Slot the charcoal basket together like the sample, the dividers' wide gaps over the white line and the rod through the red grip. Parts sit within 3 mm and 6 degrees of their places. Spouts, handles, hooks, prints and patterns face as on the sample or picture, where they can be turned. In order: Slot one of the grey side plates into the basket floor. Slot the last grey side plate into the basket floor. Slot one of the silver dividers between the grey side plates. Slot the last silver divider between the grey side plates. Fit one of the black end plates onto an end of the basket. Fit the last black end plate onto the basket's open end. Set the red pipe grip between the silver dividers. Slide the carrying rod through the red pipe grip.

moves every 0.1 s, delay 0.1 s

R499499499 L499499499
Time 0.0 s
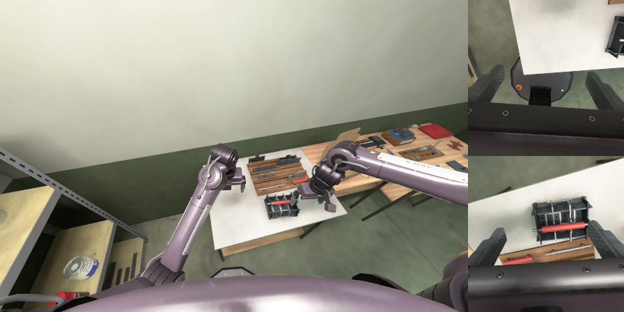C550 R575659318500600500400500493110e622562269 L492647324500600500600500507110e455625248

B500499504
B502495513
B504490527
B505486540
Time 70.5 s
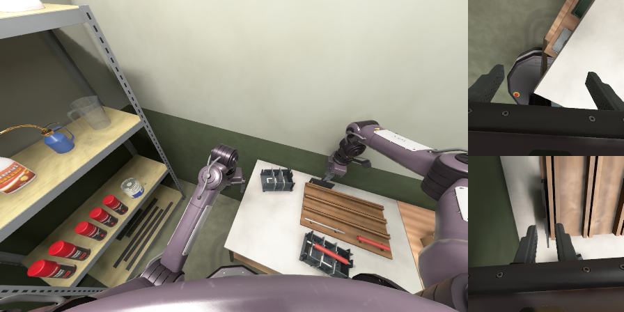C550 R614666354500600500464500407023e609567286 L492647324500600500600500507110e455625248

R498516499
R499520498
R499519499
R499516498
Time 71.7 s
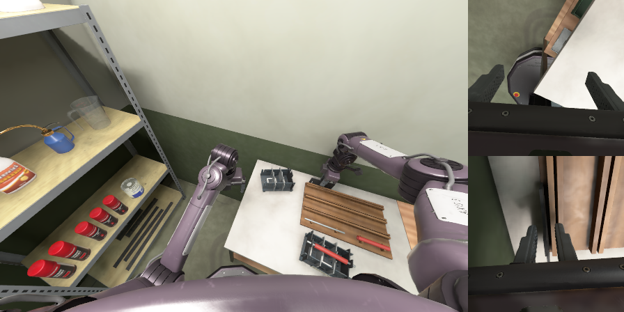C550 R614679354500600500464500407022e604573289 L492647324500600500600500507110e455625248

hold
hold
hold
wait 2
R499493498
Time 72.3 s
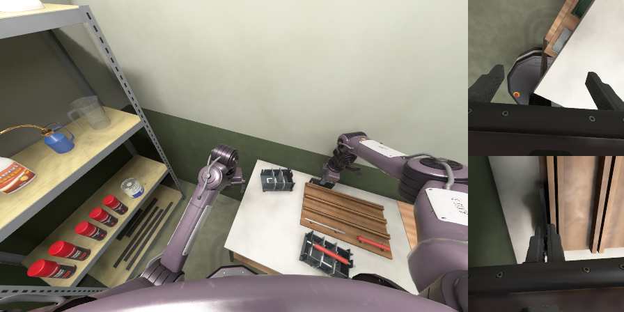C551 R614679354500600500464500407003e604573289 L492647324500600500600500507110e455625248

R499485498
R498472499
R494462499
R482458500500502500500
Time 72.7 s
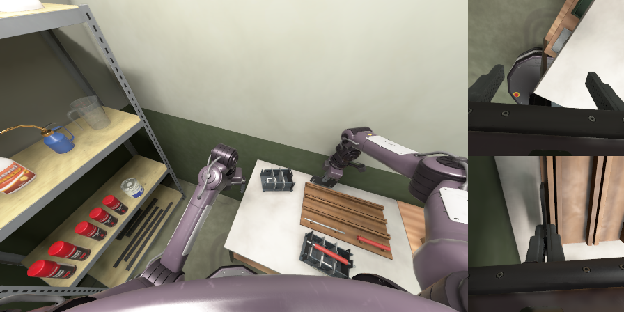C551 R613669354500600500464500407003e608568286 L492647324500600500600500507110e455625248

R470461501500506500500e504483500
R460470502500515500500
R452480503499523500500
R449489504499526500500
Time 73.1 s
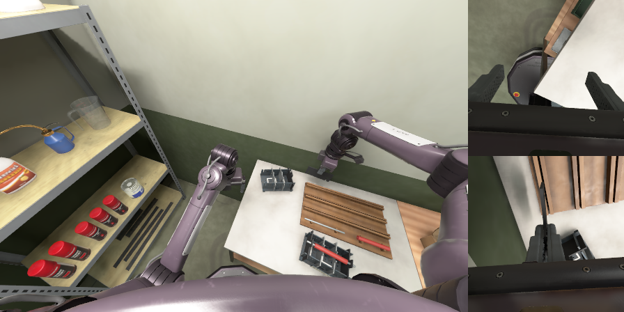C550 R597656356500600500445500417003e609563287 L492647324500600500600500507110e455625248

R448495504500527500500
R448498503500528500500e481505516
R448498504500528500500e478499518
R447498505501528500500e474497522
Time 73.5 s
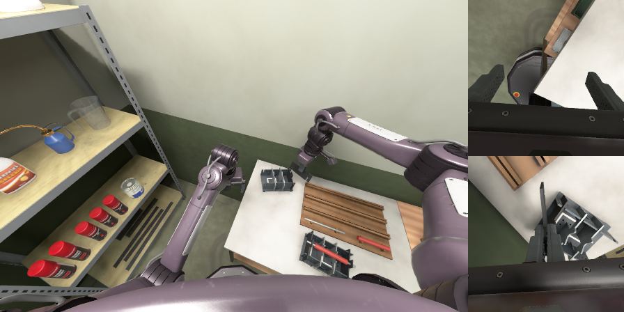C551 R577655357500600499418500442003e604565291 L492647324500600500600500507110e455625248

R448498504500528500500e472499520
R448500504500528500500e469501519
R449503503500527500500e467502518
R454507503500520500500e467506515
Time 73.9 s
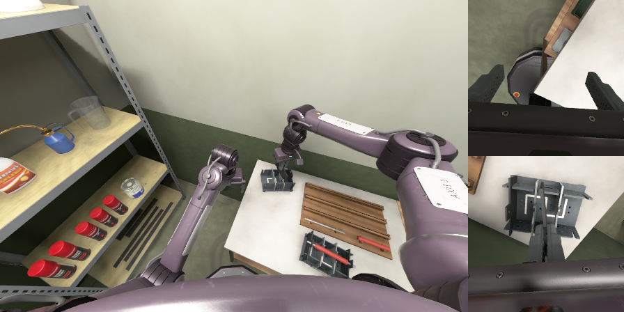C551 R552656360501600499401500486003e589565301 L493648324500600500600500507110e455625248

R461510503501513500500e469508513
R476511501501507500500
R490508500
R498504499
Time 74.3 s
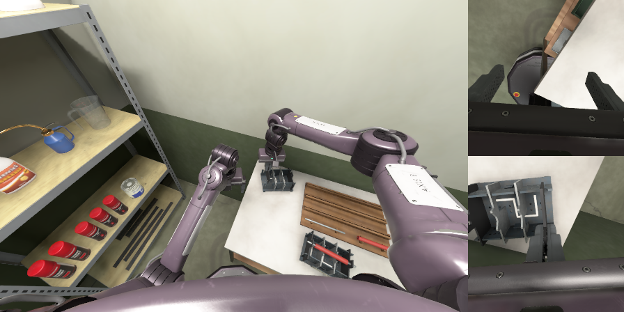C551 R541661361500600500400500498003e581567304 L493647324500600500600500507110e456625248

R499500498
hold
hold
R499503499
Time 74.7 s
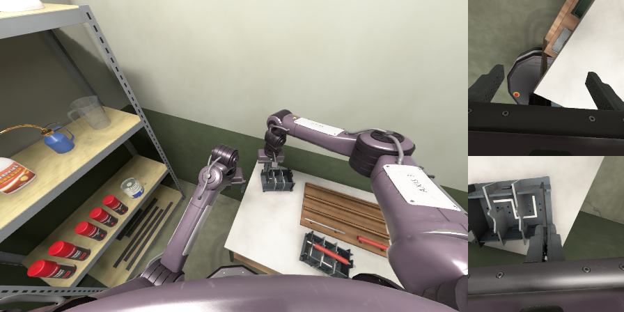C551 R540661361500600500400500498003e581568304 L493647324500600500600500507110e455625248

R499508498
R499513498
R499515499500500500500
R500515498
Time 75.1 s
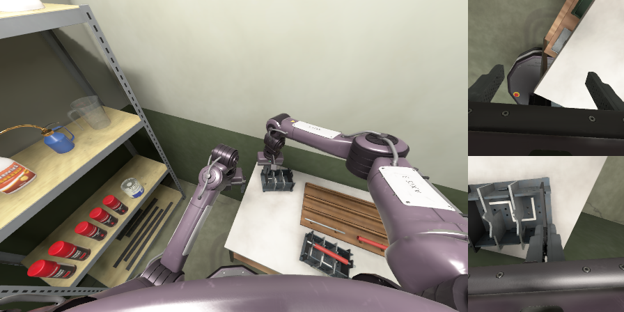C551 R540667361500600500400500498003e579571304 L493647324500600500600500507110e455625248

R499513499
R499511499
R499510498
R500510499
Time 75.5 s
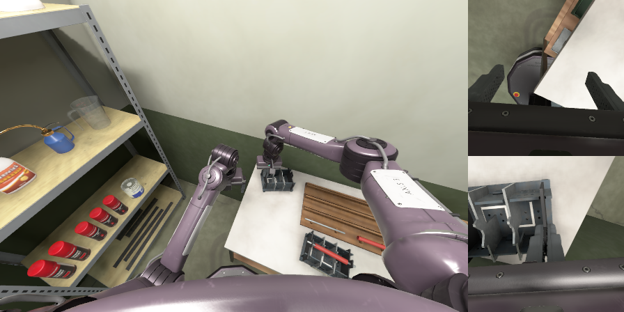C551 R540673361500600500400500498003e577574304 L493647324500600500600500507110e455625248

R499510499
R499508498
R499505498
hold
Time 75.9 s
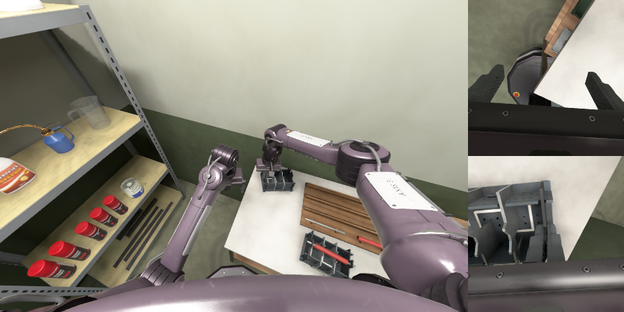C551 R540678361500600500400500498003e575576304 L493647324500600500600500507110e455625248

R499499499
hold
hold
R500499498500500500516
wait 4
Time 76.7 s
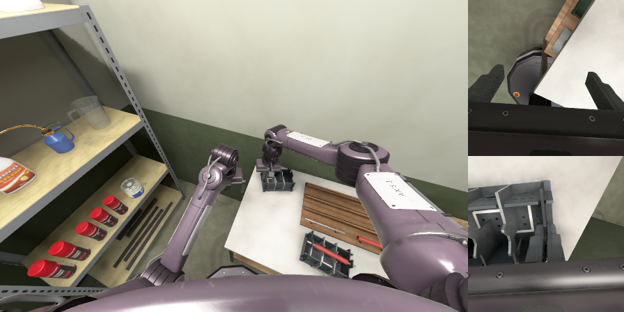C551 R540678361500600500400500498006e575576304 L493647324500600500600500507110e455625248

hold
hold
R499499499
hold
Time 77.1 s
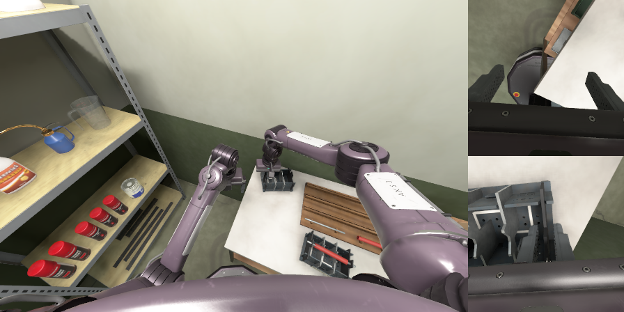C551 R540678361500600500400500498019e575576304 L493647324500600500600500507110e455625248

hold
hold
hold
R500491498500500500517
R501482498
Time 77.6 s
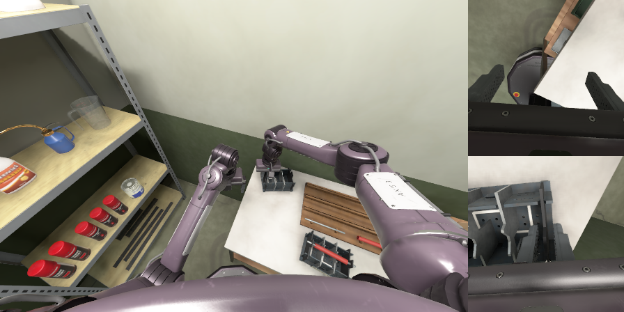C551 R540677361500600500400500498019e576576304 L493647324500600500600500507110e455625248

R504470495
R510462490e523481497
R522464483500498500500e533478492
R532471476500494500500e540484484
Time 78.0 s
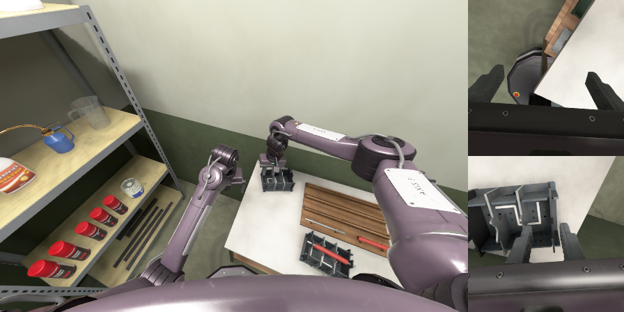C551 R546663357500600500400500497036e588568302 L493647324500600500600500507110e456625248

R538481470499490500500e541490478
R540489469499487500500e538491476
R540496468500485500500e536492473
R540498468500485500500
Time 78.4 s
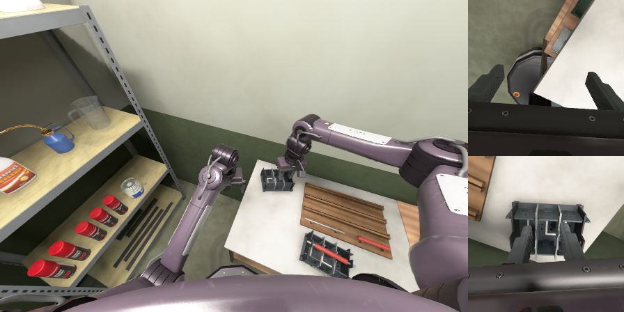C551 R563657344500600500402500478036e606563290 L493647324500600500600500507110e455625248

R541498468500485500500
R542499468500484500500
R541500468499484500500
R541500468499485500500
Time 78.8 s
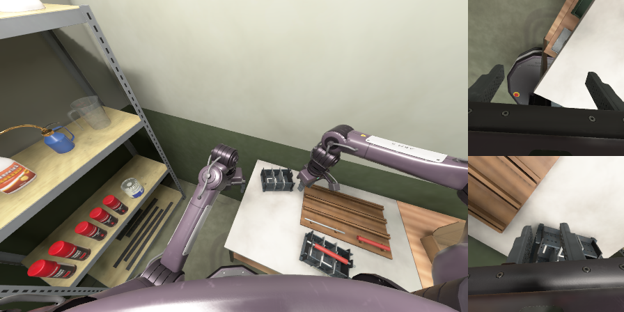C550 R582657331500600500410500456036e620560274 L492647324500600500600500507110e455625248

R541499469500485500500
R541499469500485499500
R541499468500485499500
R541499468500485500500
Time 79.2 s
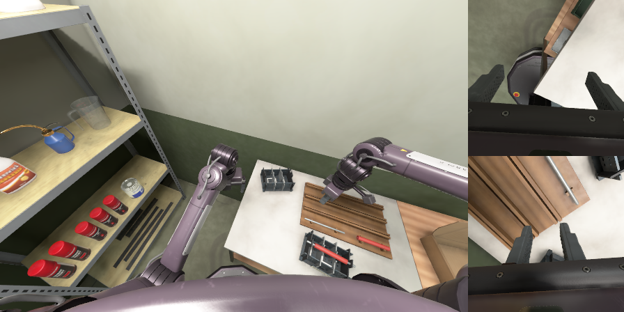C550 R600657317500600500423500436036e628558256 L492647324500600500600500507110e455625248

R541499468500484500500
R541499468500484500500
R541499469500485500500
R541500469500485500500
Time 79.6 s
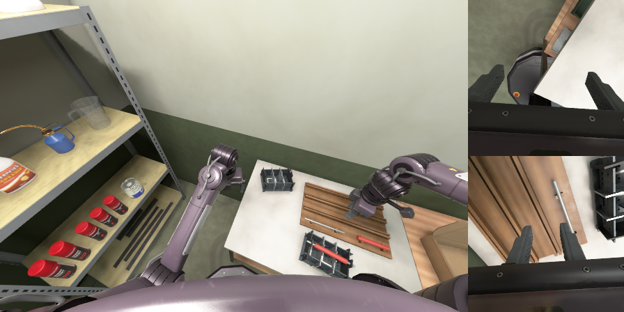C550 R619657304500600500440500420036e630555239 L492647325500600500600500507110e455625248

R541503469500484500500e501497473
R540507469500485499500e499498478
R537515471500488499500e499498486
R533524474500491500500
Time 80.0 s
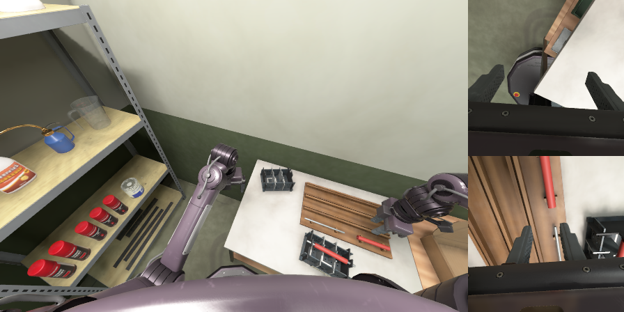C550 R637661291500600500459500409036e630553229 L492647325500600500600500507110e455625249

R524532482500495500500
R513534490
R504526495
R501515498
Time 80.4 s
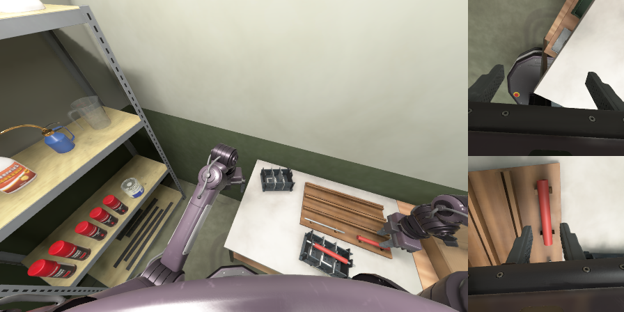C550 R644675286500600499463499407036e630554233 L492647325500600500600500507110e455625249

R499506498
hold
hold
hold
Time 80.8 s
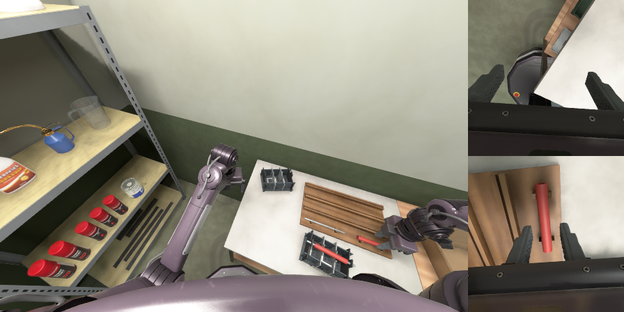C550 R644677286500600499463499407036e630554234 L492647325500600500600500507110e455625249

hold
hold
R499499500
R499499501
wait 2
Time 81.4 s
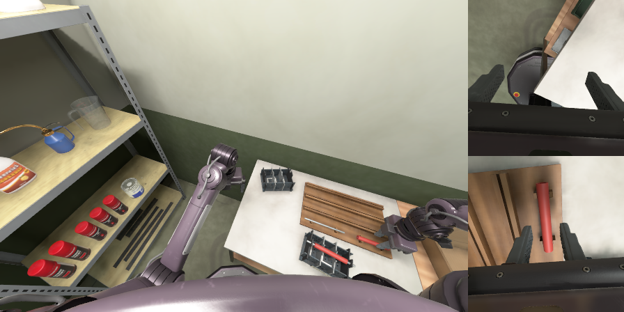C550 R644677286500600499463499407036e630554235 L492647325500600500600500507110e455625249

hold
R499505499
R499512499
R499517499
R500519499
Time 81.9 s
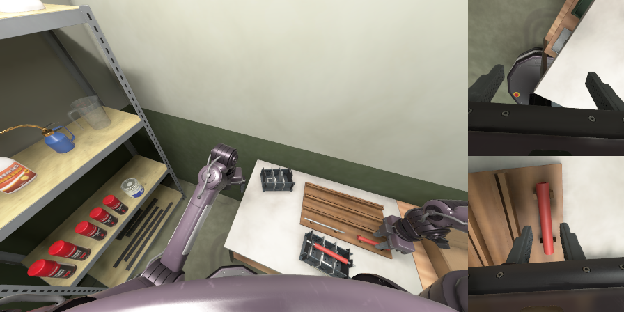C550 R644681286500600499463499407036e630556239 L492647325500600500600500507110e455625249

R499516499
R499510499
hold
hold
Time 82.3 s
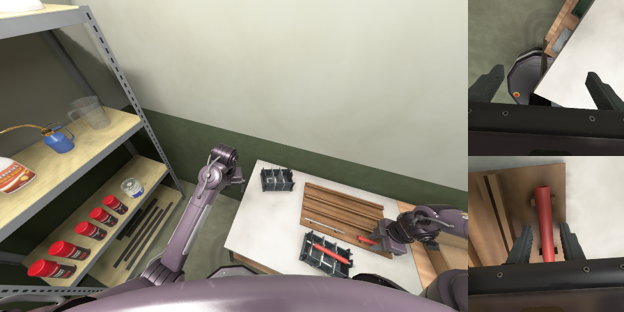C550 R644687286500600499463499407036e630557242 L492647325500600500600500507110e455625248

R499499499
hold
R499499499501500500477
hold
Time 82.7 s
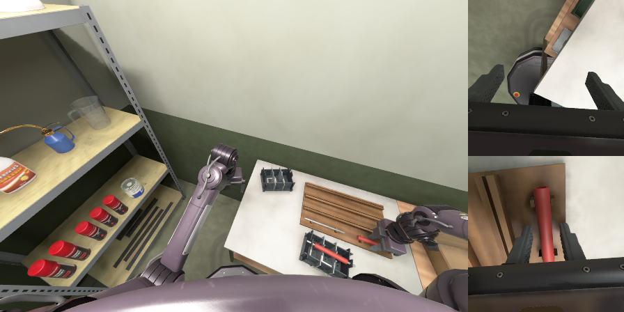C550 R644687286500600500463500407036e630557242 L492647325500600500600500507110e455625249

hold
hold
hold
hold
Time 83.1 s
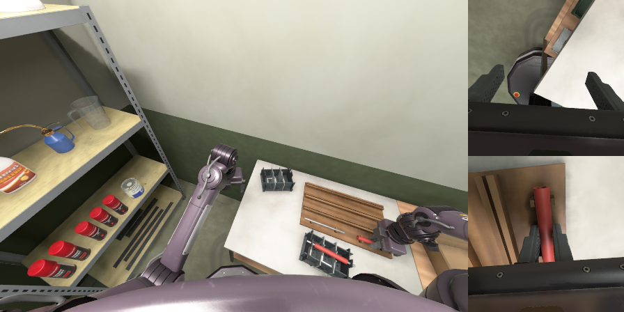C550 R644687286500600500463500407016e630557242 L492647325500600500600500507110e455625249

hold
R499499499500500500496
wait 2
R499493499
R499485499
R499473500
R497463502
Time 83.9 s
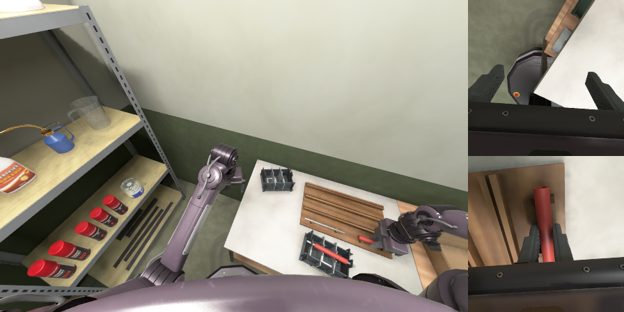C550 R644683286500600500463500407016e630555237 L492647325500600500600500507110e455625248

R491458507
R482458514500499500500e500499487
R473467522499498500500e500503499
R466477529500496500500
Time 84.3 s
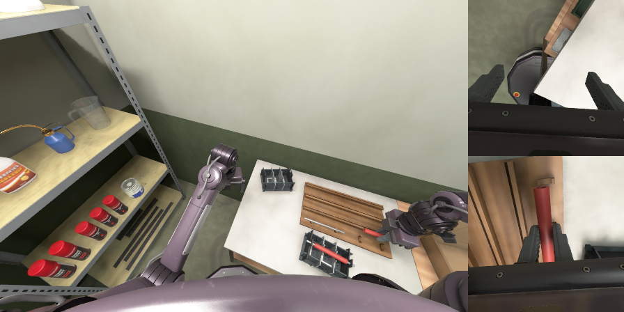C550 R639666291500600500463500407016e630554231 L492647325500600500600500507110e455625249

R462486532500495500500
R461492533500495500500
R461496533500494500500
R461498532500494500500
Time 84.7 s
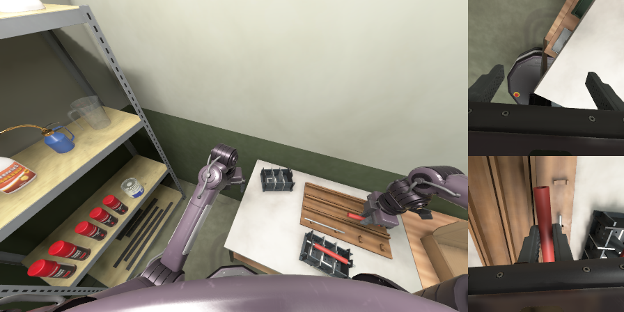C550 R622661305500600500470500404016e630556242 L492647325500600500600500507110e455625249

R460499532500494500500
R460499533500494500500
R461498533500494500500
R461498533501494500500e485503543
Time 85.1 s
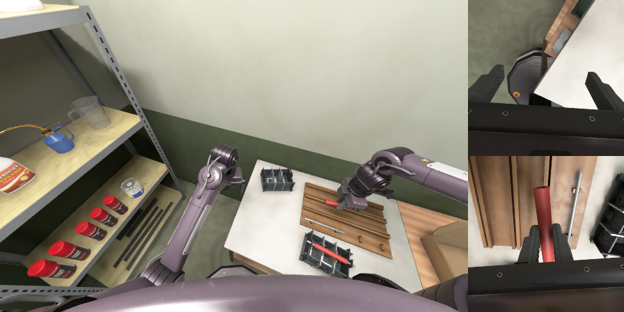C550 R605661319500600499480499402016e626559260 L492647324500600500600500507110e455625248

R461498532501494500500
R461498533501494500500
R461499532500494500500
R460498532500494500500
